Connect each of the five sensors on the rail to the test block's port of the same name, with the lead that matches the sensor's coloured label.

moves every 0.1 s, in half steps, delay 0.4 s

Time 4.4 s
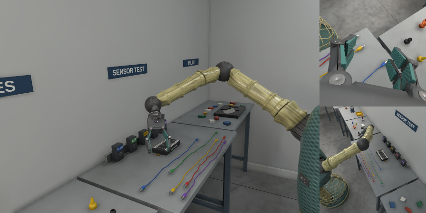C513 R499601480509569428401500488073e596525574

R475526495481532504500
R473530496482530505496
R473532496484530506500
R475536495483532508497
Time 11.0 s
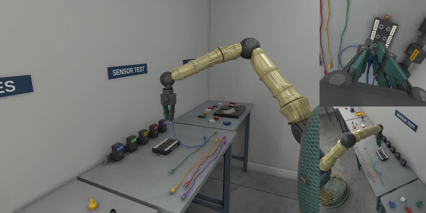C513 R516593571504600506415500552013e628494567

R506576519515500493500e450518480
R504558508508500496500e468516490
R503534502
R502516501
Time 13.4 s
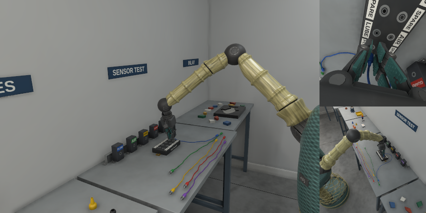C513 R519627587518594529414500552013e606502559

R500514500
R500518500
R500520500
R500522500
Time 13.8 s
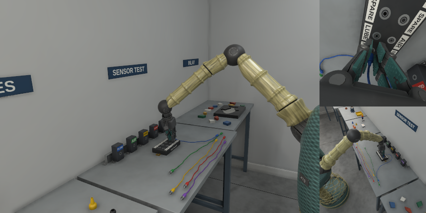C513 R519630587518594530414500552013e605502559

R500522500
hold
hold
R502508501
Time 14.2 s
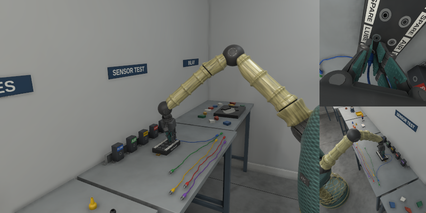C513 R519632587518593531414500552013e603503558

R502498501e515502517
R500496500
R500496500
hold
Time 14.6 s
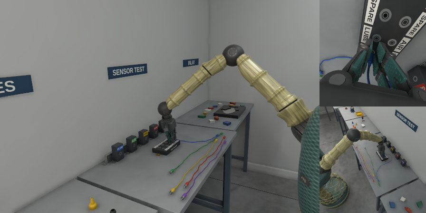C513 R519632587518593531414499552013e603503557

R498496499500500500500
hold
R498496499500500500510
R498496499500500500509
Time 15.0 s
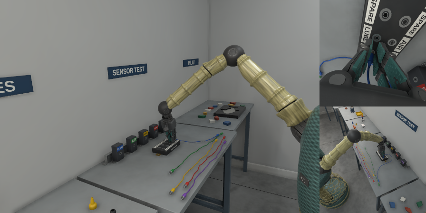C513 R519631587518594529414500552013e604503559

hold
hold
hold
hold
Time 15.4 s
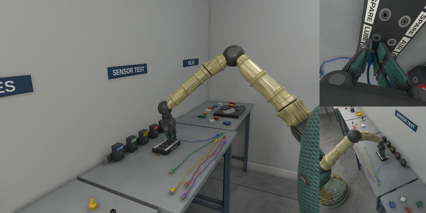C513 R519631587518594529414500552022e604504559

hold
hold
R501500498
R499486494
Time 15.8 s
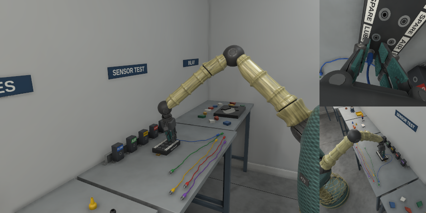C513 R519631587518594529414501552022e604504559

R494458484
R496432478e523472487
R503414478499502502500e539466493
R525414493496504502505e557462502
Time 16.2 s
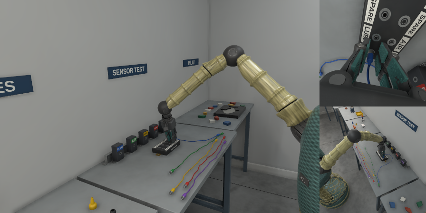C513 R519631587518594529414501552022e604504559

R553430512493506503500e577462519
R576452528492508504508e589470532
R585476539492508504500e591482541
R588494546492508504504e590490545
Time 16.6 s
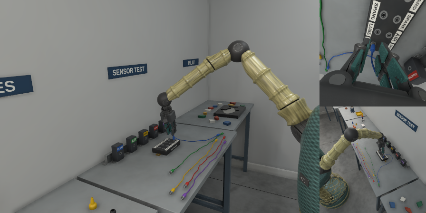C513 R519615583517594528415500552022e610498557

R587504550492508504500e589496547
R589506551492510504504e589502547
R588508548492510504500e590504542
R585508546492508504504e577494519
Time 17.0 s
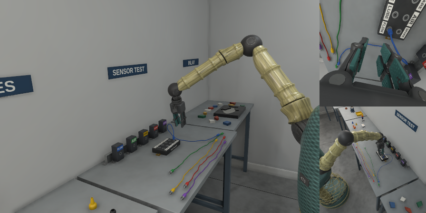C513 R536607590515596522418500557033e629491563

R578506542492508504500e535460459
R575504539494508505503e500440415
R577502540495508507500e488444412
R583504542494508505504e490460430
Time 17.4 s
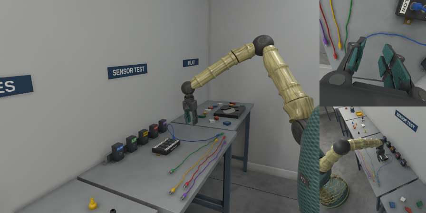C513 R555608600511598515422500562042e649491573

R587510550494508505500e494474452
R586522554494508505503e496486473
R584530548494508505500e500494490
R579534540495508504500e502502504
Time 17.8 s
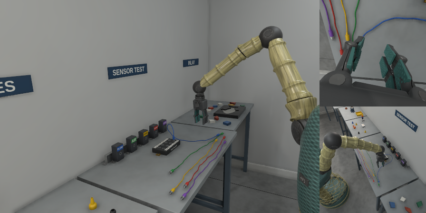C513 R573610609507599508426500567049e654481560

R568540535497506505500e503510517
R557548530498506503500e500512524
R540544520497504501500e488512518
R524534511500502500503e473510508
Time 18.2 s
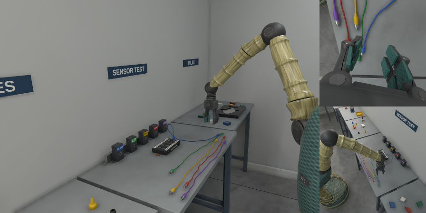C513 R592615620503600503430500572054e654477554

R514520505500500500500e472504498
Re478500493
R503500499
hold
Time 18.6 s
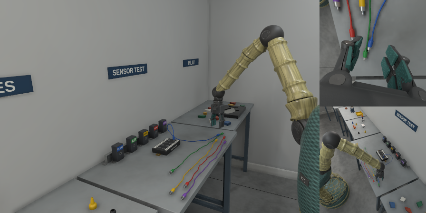C513 R603625626500600500433500574054e654480558

hold
hold
hold
R496516492500500500477e475504497
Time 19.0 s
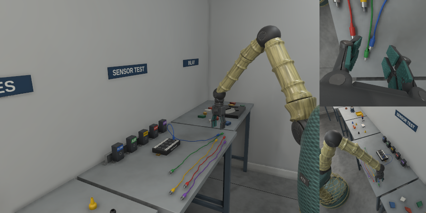C513 R604627626500600500433500574057e650481558

R490534486500500500471e452510496
R489544488e445516499
R494544491e452518503
R499536494
R499526497
R498516499
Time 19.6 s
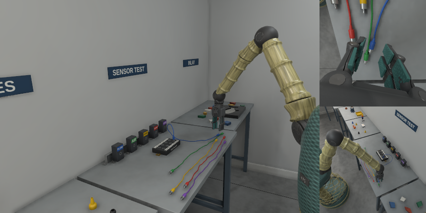C513 R603631625500600500433500574029e644482557

R500508500
R500504500
hold
hold
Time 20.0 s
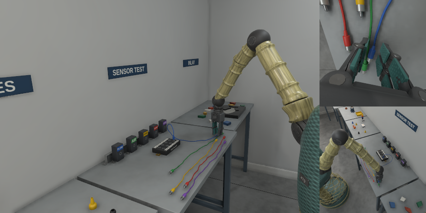C513 R603639624500600499433501574028e637485559

R499498497502500501472
hold
hold
hold
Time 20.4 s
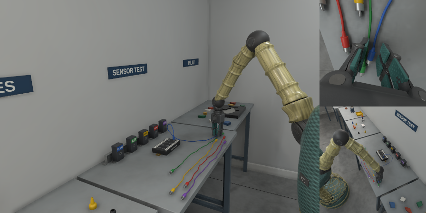C513 R603640624500600499433501574028e637486560

hold
hold
hold
hold
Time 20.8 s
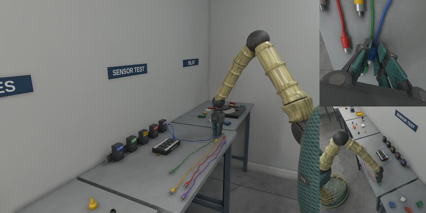C513 R602640624500600500433500574016e637486560

hold
hold
hold
hold
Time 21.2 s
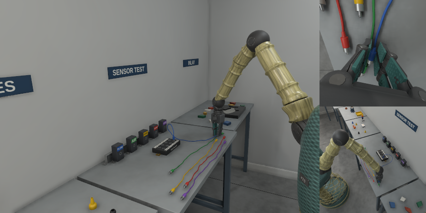C513 R603640624500600500433500574016e637486560

hold
hold
hold
hold
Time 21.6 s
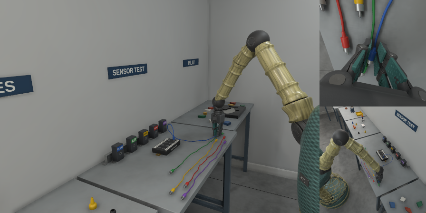C513 R603640624500600500433500574016e637486560

hold
hold
hold
hold
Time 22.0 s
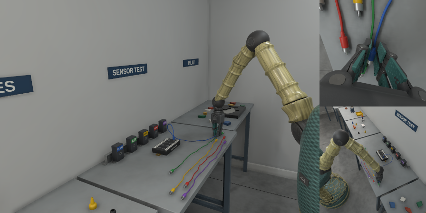C513 R602640624500600500433500574016e637486560

hold
hold
hold
hold
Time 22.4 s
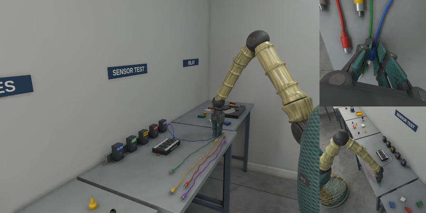C513 R603640624500600500433500574015e637486560

hold
hold
hold
hold
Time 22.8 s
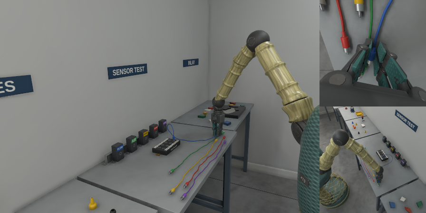C513 R602640624500600500433500574015e637486560

hold
hold
hold
hold
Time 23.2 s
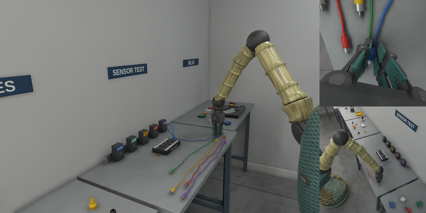C513 R602640624499600501433499574015e637486560

R500500500
hold
hold
hold
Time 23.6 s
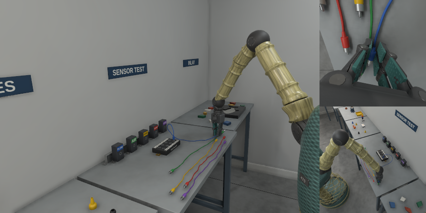C513 R603640624500600500433500574015e637486560

hold
hold
hold
hold
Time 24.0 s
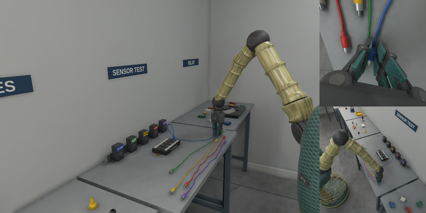C513 R602640624500600500433500574015e637486560

hold
hold
hold
hold
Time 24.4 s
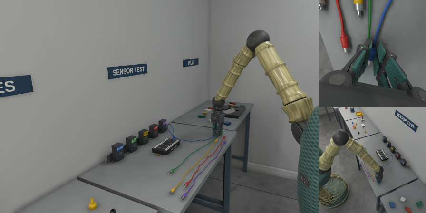C513 R602640624500600500433499574015e637486560

hold
hold
hold
hold
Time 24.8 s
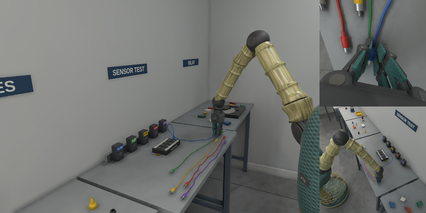C513 R602640624500600500433500574014e637486560

hold
hold
hold
hold
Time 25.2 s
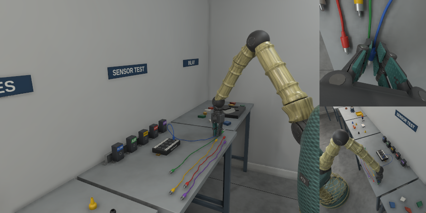C513 R602640624500600500433500574015e637486560

hold
hold
hold
R498498499
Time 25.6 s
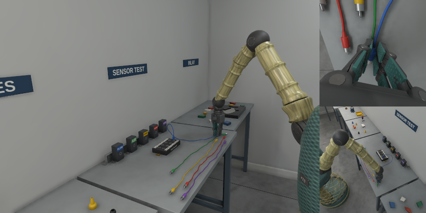C513 R603640624500600500433500574013e637486560

hold
hold
R500498500
hold
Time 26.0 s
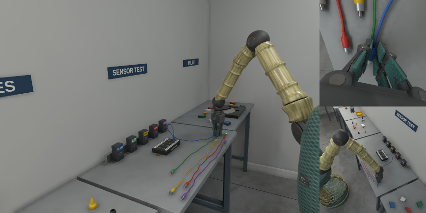C513 R603640624500600500433500574013e637486560

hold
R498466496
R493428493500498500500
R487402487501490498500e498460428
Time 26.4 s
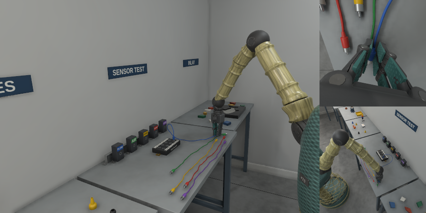C513 R602640624500600500433500574013e637486560

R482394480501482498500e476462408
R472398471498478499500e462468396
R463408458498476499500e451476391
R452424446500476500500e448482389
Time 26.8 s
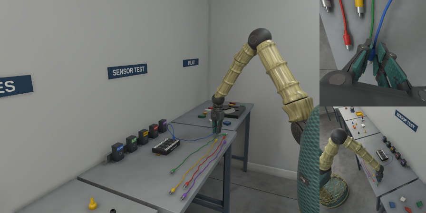C513 R601633624500600500432500574014e639482555

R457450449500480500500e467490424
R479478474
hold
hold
